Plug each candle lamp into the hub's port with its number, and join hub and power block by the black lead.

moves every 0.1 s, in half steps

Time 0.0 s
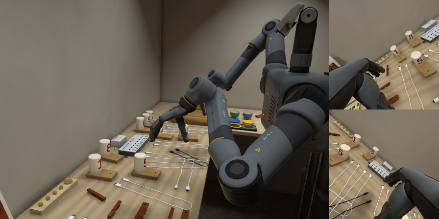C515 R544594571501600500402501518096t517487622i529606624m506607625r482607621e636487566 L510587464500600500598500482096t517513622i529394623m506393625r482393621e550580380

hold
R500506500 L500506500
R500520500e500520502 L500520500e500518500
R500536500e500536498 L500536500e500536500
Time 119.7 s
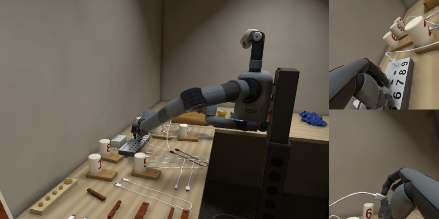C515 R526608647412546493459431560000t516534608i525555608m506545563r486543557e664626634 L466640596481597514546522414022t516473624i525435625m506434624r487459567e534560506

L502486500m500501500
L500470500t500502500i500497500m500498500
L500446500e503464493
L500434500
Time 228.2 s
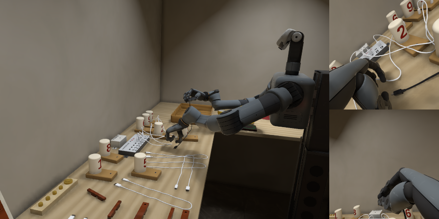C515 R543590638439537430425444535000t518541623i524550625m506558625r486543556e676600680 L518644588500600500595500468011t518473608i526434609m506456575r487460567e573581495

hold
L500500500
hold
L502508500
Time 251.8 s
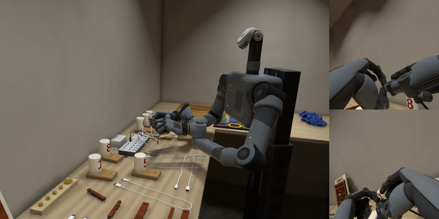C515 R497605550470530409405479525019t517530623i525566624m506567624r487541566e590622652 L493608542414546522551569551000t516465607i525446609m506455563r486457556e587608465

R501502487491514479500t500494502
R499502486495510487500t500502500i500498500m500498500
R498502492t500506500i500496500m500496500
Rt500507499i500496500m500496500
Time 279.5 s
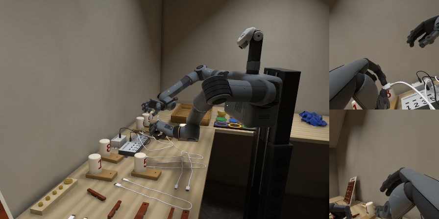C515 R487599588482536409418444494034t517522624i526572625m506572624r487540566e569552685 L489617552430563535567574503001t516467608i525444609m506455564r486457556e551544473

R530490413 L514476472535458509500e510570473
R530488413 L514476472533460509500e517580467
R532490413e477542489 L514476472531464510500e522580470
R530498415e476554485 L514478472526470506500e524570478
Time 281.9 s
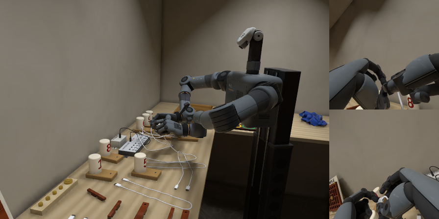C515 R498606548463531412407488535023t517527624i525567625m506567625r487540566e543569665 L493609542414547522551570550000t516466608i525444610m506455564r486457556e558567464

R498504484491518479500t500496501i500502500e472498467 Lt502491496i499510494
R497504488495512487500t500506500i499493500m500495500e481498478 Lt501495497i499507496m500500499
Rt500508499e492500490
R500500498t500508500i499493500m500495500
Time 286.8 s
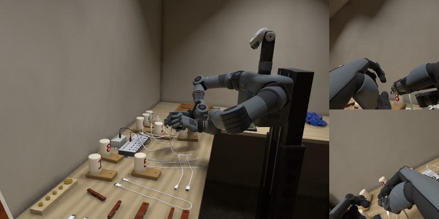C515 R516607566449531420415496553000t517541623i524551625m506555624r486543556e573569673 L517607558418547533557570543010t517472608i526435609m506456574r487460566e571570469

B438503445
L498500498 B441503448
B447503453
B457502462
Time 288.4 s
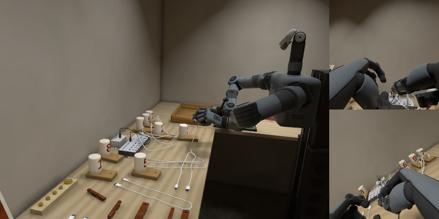C515 R552607591433531433429496570000t517541623i524551625m506555624r486543556e631569684 L551607583427547550565570530010t517472608i526435609m506456574r487460566e586570485

B500500500
L500498500504502501500
L496496501512502499500
L495492503518504500500e508512490
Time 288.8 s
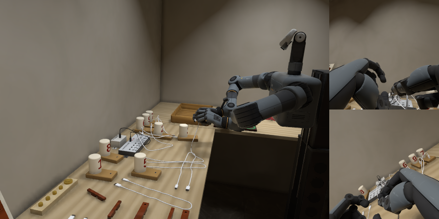C515 R552607591433531433429496570000t517541623i524551625m506555624r486543556e631569684 L551606583427545552565568532010t517472608i526435609m506456574r487460566e586570485

L493486504527508500500e516518478
L492482502535510500500e521522473
L489476498541514501500e526524470
L489474496546516502500e529526465
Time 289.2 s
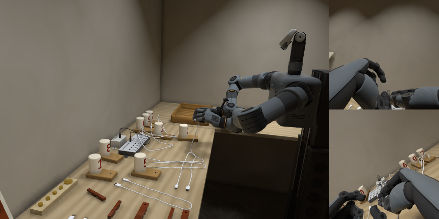C515 R552607591433531433429496570000t517541623i524551625m506555624r486543556e631569684 L550602585432530567568559543010t517472608i526435609m506456574r487460566e591575480

L489466498548524504500e535528464
L495450515541534511500e535526465
L503434534529540518500e529524475
L512426544515544523500e523520483
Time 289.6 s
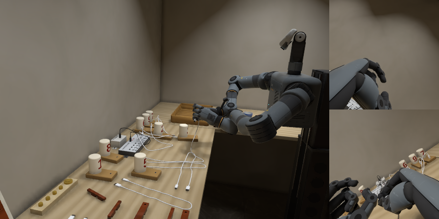C515 R552607591433531433429496570000t517541623i524551625m506555624r486543556e631569684 L549591588449503586575552542010t517472608i526435609m506456574r487460566e597580473

L518426545506546527500e523520485
L523432540498544529500e523518485
L525444529490542529500e525518484
L525458519482540529500e527518482
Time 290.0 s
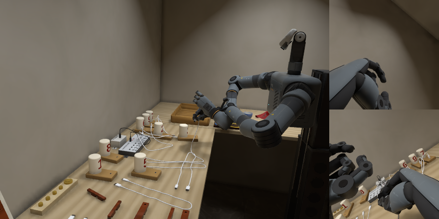C515 R552607591433531433429496570000t517541623i524551625m506555624r486543556e631569684 L555576597480497598573566517010t517472608i526435609m506456574r487460566e602584470

Rt502519493m500487493 L521474510474536528500e527518484
L515492501467530526500e527516484
L504510489460524523500e529516483
L493524477455516520500e531516483
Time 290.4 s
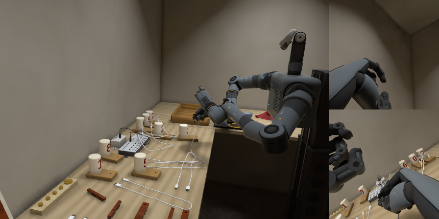C515 R552607591433531433429496570000t517540624i524551624m506555624r486543556e631569684 L558575598501520598559579483010t517472608i526435609m506456574r487460566e608587466

L482536463450508515500e531514483
L471544451447502510500e529512483
L461550437446494506500e529510485
L457552426446488504500e529508485
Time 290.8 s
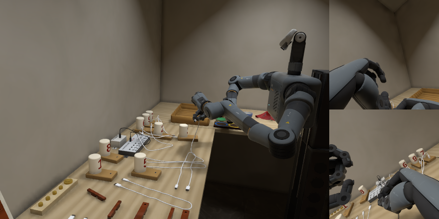C515 R552607591433531433429496570000t517540624i524551624m506555624r486543556e631569684 L552585586500555583553571453009t517472608i526435609m506456574r487460566e615590462

L455550416447484502500e528506486
L453544408450480497500e524506487
L456538405456476495500e522504489
L461534406460474495500e522504489
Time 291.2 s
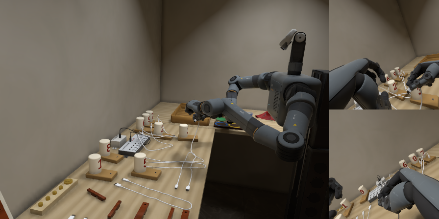C515 R552607591433531433429496570000t517540624i524551624m506555624r486543556e631569684 L543595569492579561560552440009t517472608i526435609m506456574r487460566e620591459

L468528411464476494500e519502492
L474520420470478494500e515502493
L480514431476480495500e513500493
L488510447481484496500e509500496
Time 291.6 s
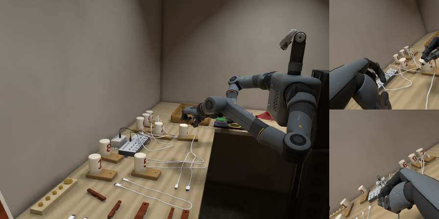C515 R552607591433531433429496570000t517540624i524551624m506555624r486543556e631569684 L536601549487592538573535441009t517472608i526435609m506456574r487460566e624592458

L492506463487488497500e505500497
L496502480492494500500e502500500
hold
L500500500
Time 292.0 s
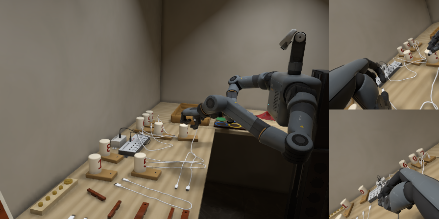C515 R552607591433531433429496570000t517540624i524551624m506555624r486543556e631569684 L535602542486595529578529444009t517472608i526435609m506456574r487460566e625592457

hold
hold
R502508516510490500500e511474512 L513504501506498501500
R502516534523480501500e519440522 L523506501513494503500
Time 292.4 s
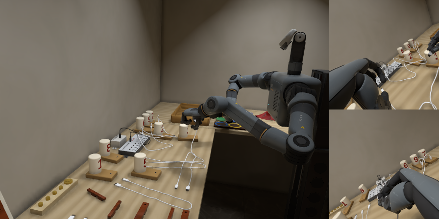C515 R552609593436535432425492566000t517540624i524551624m506555624r486543556e631567685 L536603542485594532578531446009t517472608i526435609m506456574r487460566e626592457

R503518542531472501500t502521492i499488495e526424525 L529506502516492507500
R506518544537468502500e524420517 L529504502518492508500
R503518542541464501500e528428514 L527506500520492508500
R501516541543462501500e532440513 L524506499522490507500
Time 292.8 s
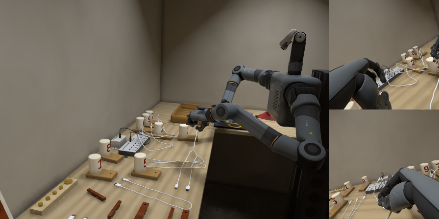C515 R554613602453553430412476541000t517540624i524551625m506555624r486543556e637551689 L542604542478587543579542456009t517472608i526435609m506456574r487460566e638599457

R503518540545460500500t503524490i499486494m500485492 L524508499525488509500
R502516538547460500500t503526488i499485493m500484491e526460506 L527508500527488510500
R502514534545460500500t503528486i499484492m500484490e517462502 L529508502527488510500
R503514532543460501500t503525488i499486493m500485491e512476499 L529508500527488510500
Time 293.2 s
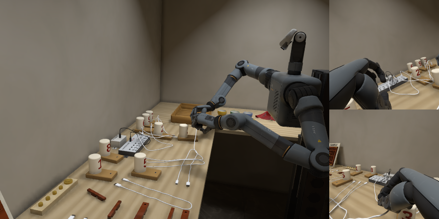C515 R555617610471575440406467503000t517541624i524550624m506555624r486543556e642543691 L547605543467575557579555473009t517472608i526435609m506456574r487460566e653609463

R502514528537468500500t502522490i499488494m500486492e511488502 L522508499523490509500
R501514522531476499500t502520492i499489495m500487493e497478495 L516506500518492506500
R500512518527480500500t502519492m500488493e477450479 L515504501515494505500
R498512519529476502500e458420458 L516506500515494505500
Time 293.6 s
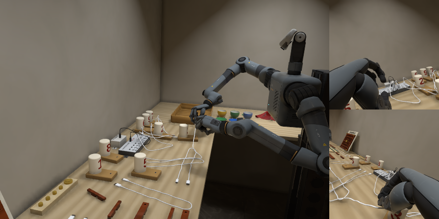C515 R556621616481587454408468478000t517540624i524551624m506555624r486543556e641537689 L551606543460565564577562485009t517472608i526435609m506456574r487460566e665614470

R499516523535468502500t502521491m500487493e446406440 L520508498518492506500
R502522526541464501500t502524489i499487494m500486492 L524508499520492508500
R504526528541466499500t503527487i499485493m500485491 L525508501520492508500
R504532526535472500500t503526488 L525508503518492508500
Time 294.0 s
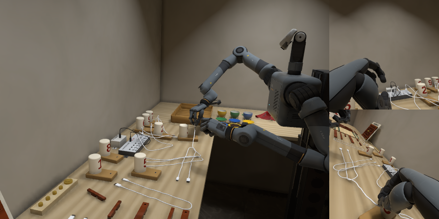C515 R556626622489596476418477448000t518541623i524550624m506555624r486543556e630519676 L556607543452553570574567499009t517472608i526435609m506456574r487460566e677616476

R502542520527478500500t502519493i499489496m500488494 L525508503518492506500
R503548514518486500500 L521506503513494503500
R503550505 L511504502
R500542502502498500500t502520492i499489495m500488493
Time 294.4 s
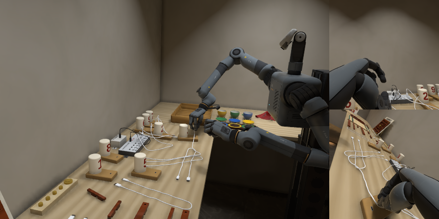C515 R557637625490598486423483439000t518540624i524550625m506555624r486543556e624522672 L559608544448547572572569507009t517472608i526435609m506456574r487460566e684615481

R500522500 L500500500
hold
hold
hold
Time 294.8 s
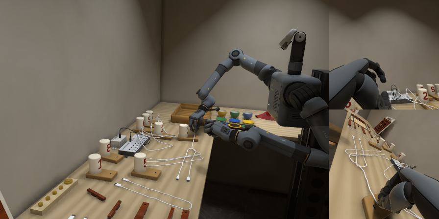C515 R557638625490598485423483439000t517540624i524550624m506555624r486543556e623524673 L559608543449547572572569507009t517472608i526435609m506456574r487460566e684615480

hold
R504504499496504499500
R507510496494506499500
R507512496492508500500
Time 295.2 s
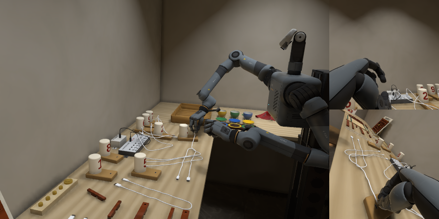C515 R558639624490598483421482442000t517540624i524550624m506555624r486543556e624526675 L559608543449547572572569507009t517472608i526435609m506456574r487460566e684615480

R508510498492508500500
R506510501
R502510500498502500500
R500510500
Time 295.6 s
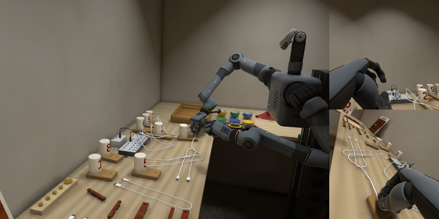C515 R558642624489597480419480445000t517540624i524550624m506555624r486543556e626530679 L559608544449547572572569507009t517472608i526435609m506456574r487460566e684615480

R500512500
R502512502
R503514505t502521491i499489495
Rt502524489i499487494m500486493
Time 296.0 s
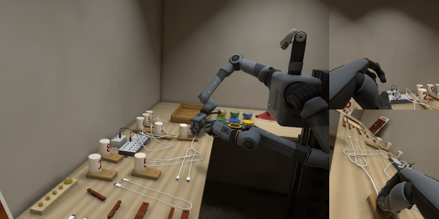C515 R559643624489597479419479445000t517540624i524550625m506555623r486543556e626532679 L560608543449547572572569507009t517472608i526435609m506456574r487460566e684615480

Rt503527487i499486493m500485491
Rt503527487i499485493m500484491
hold
R503512503t504531484i499482491m500482489
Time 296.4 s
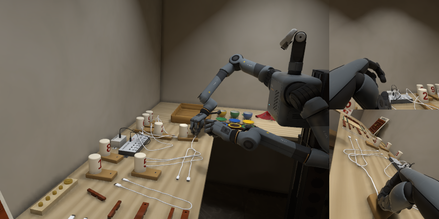C515 R559643624489597479419479445000t517541623i524550624m506555623r486543556e626533680 L559608543449547572572569507009t517472608i526435609m506456574r487460566e684615480

R503518505t505534481i498481490m500480488
R504524507i498480490
R506528509t505534481
R507532511t505536479m500482491
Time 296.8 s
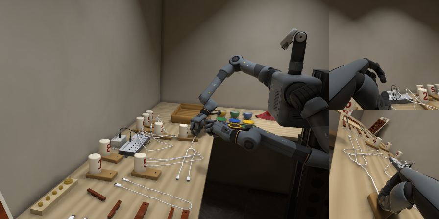C515 R559644624488597479420478445000t517543623i524551625m506556624r486543556e627534680 L560608543449546572572569507009t517472608i526435609m506456574r487460566e684615480

L497500503500500500500
hold
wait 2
R504524501
R504522499
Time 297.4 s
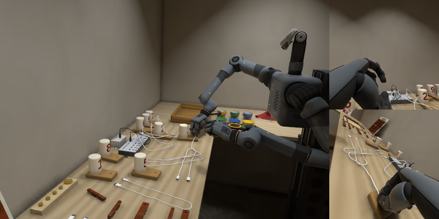C515 R559644625488597479419478445000t517544622i524551625m506557624r486543556e627535681 L560608543449546572572569507009t517472608i526435609m506456574r487460566e684615480

R502510498
R500500498t504527487i499484493m500485493 L496502501
R500498498t501510497i500494498m500494498
Rt500500499i500501500m500500499
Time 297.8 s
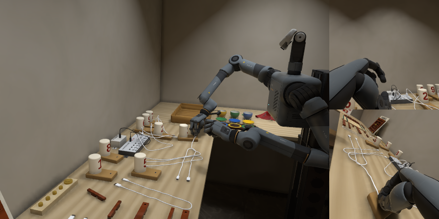C515 R558644625489597480419479445000t517542623i524551625m506557625r486543556e626533680 L559608544449546572572569507009t517472608i526435609m506456574r487460566e684615480

Rt500499500i500501500m500501500
Rt500499499i500502499m500502499
R500500498t500499499i500502499m500502499
Rt500495500i501508500m500505500r500499502
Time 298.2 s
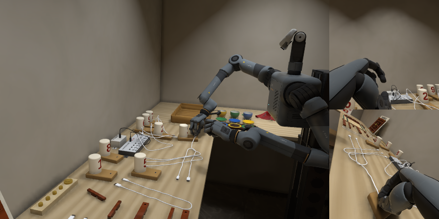C515 R559644624489597480419480445000t517540622i524554624m506560624r486543556e626533679 L559608544449546572572569507009t517472608i526435609m506456574r487460566e684615480

Rt500490501i501511500m500509500r500498506
Rt500490501r500497506
Rm500502500r500498506
R500498500m500497500r500499505
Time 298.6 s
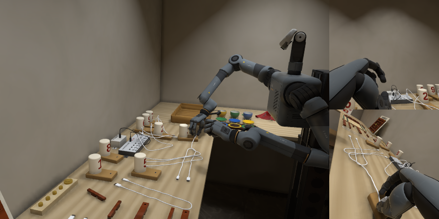C515 R559644624489597480419480445019t517530623i525564624m506568624r487540562e626533679 L559608543449546572572569507009t517472608i526435609m506456574r487460566e684615480

R500486500r500500504
R500468500t500496500i500503500m500501500
R500446498m500502500
R502434498
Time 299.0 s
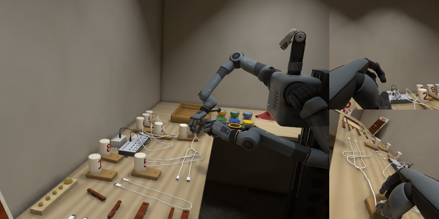C515 R558637624489597480419480445023t517527623i525567624m506567624r487540566e627527678 L559608544449547572572569507009t517472608i526435609m506456574r487460566e684615480

R500454500
R500484500
hold
hold
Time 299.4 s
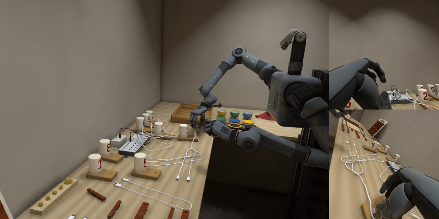C515 R559631624489597480419480445025t517526623i525567624m506567624r487540566e628521676 L559608543449546572572569507009t517472608i526435609m506456574r487460566e684615480

hold
hold
R502480498t500496500i500505500m500505500
R500458498
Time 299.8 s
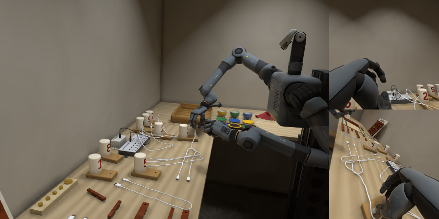C515 R559630624490597480419480445026t517525623i525568624m506568624r487540566e629519675 L559608544449546572572569507009t517472608i526435609m506456574r487460566e684615480

R500442498
R500434498m500501500e527450482
R500432498498500500500e538458494
R500438500e538468498
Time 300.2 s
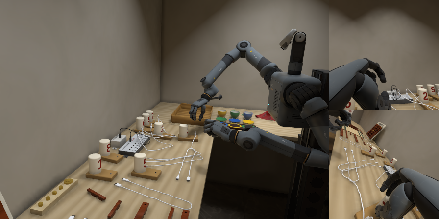C515 R558617624489597480419480445033t517522623i526572624m506572624r487540566e634509672 L559608543449546572572569507009t517472608i526435609m506456574r487460566e684615480

R500464502e522480497
R498486500e508492498
Re500498500
hold
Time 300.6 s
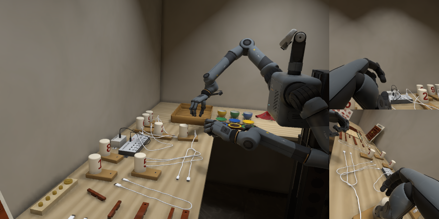C515 R558612624490597480419480445033t517522623i526572624m506572624r487540566e638507672 L559608544449546572572569507009t517472608i526435609m506456574r487460566e684615480

hold
R502502498
R504504491495502497500
R506508480490504492500
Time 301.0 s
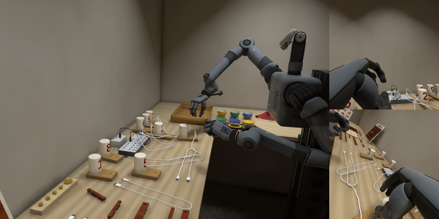C515 R559612623490597478419480445033t517522623i526572624m506572624r487540566e637507672 L559608544449546572572569507009t517472608i526435609m506456574r487460566e684615480

R506510472483506487500
R508512461478508484500
R511512450473510479500
R511512440468512474500
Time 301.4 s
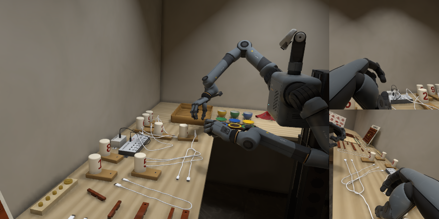C515 R561615615500593464413482453033t517522623i526572624m506572624r487540566e633510672 L559608544449547572572569507009t517472608i526435609m506456574r487460566e684615480

R513510431461514472500e469528497
R514506423456516469500
R510500416449518464500
R507494412444520459500
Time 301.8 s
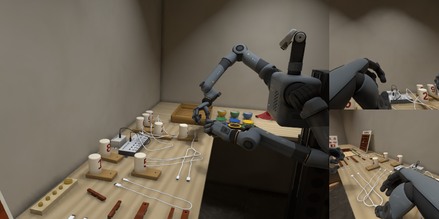C515 R564615597515575436405492469033t517522623i526572624m506572624r487540566e626517671 L559608543449546572572569507009t517472608i526435609m506456574r487460566e684615480

R504486409439524454500
R496476411434526451500
R489468414427528449500e466572502
R477460423422530446500
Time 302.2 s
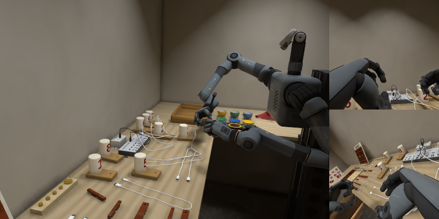C515 R564608576519529406403517485033t517522623i526572624m506572624r487540566e619531672 L559608543449546572572569507009t517472608i526435609m506456574r487460566e684615480

R462456439418534443500
R448454458413538441500
R435452484406540439500
R431442505400542436500
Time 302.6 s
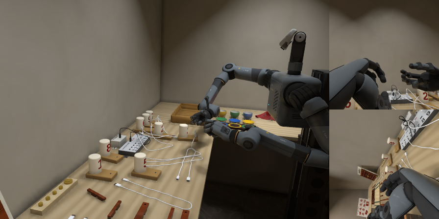C515 R552596567492463407415551488033t517522623i526572624m506572624r487540566e614550672 L559608543449547572572569507009t517472608i526435609m506456574r487460566e684615480

R438426518397538433500
R451414529397532433500
R461420537397528433500
R463440545399524432500
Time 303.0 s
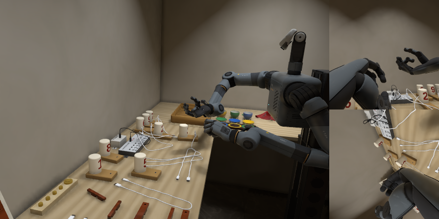C515 R538578575443428461441569458033t517522623i526572624m506572624r487540566e617562674 L559608543449546572572569507009t517472608i526435609m506456574r487460566e684615480

R463458545400516428500e522538516
R468470540403506425500e526542515
R479476535404500427500e533542521
R492478530405496431500e535540519
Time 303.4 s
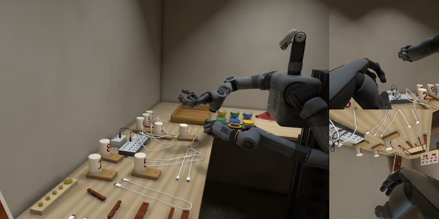C515 R530571586409461510471546416033t517522623i526572624m506572624r487540566e622571678 L559608543449547572572569507009t517472608i526435609m506456574r487460566e684615480

R499482531406496437500e534538515
R496498548408508438500e536538515
R490524566414520437500e536538513
R490546574421528438500e535538509
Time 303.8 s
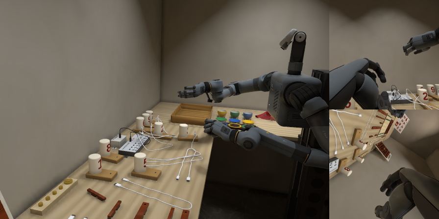C515 R528574597405520523476493403033t517522623i526572624m506572624r487540566e630579681 L559608543449546572572569507009t517472608i526435609m506456574r487460566e684615480

R499556570425530439500e532536505
R509556559432530441500e532532505
R517554549436528443500e532528507
R525550539441524446500e532524505
